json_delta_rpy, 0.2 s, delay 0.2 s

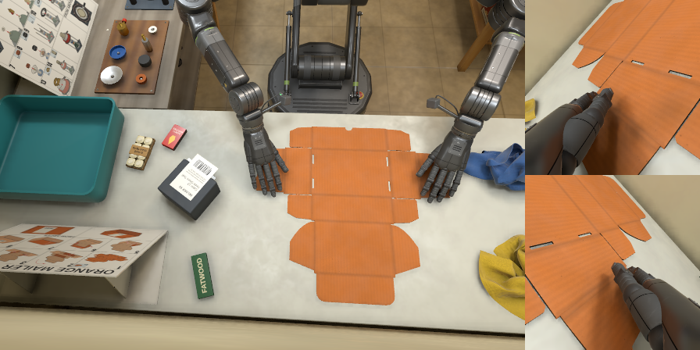R 675 -214 747, 1 0 -100, 94 34 1, 30, tips 56 104 74, 27 144 97, 5 155 100, -17 143 100, -40 122 86. L 675 269 747, 1 0 -100, -94 34 -1, 31, tips 55 -104 74, 27 -144 96, 4 -155 100, -17 -145 97, -40 -123 85. Base. Camera 1103 -159 1709, -37 -6 -93, -6 100 -4

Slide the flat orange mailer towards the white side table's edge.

{"right": {"position": {"x": -32.5, "y": -5.9, "z": 0.3}, "grip": 0.30}, "left": {"position": {"x": -31.9, "y": -6.2, "z": -0.2}, "grip": 0.31, "middle": {"middle_x": 0.0, "middle_y": 0.7, "middle_z": 1.4}}}
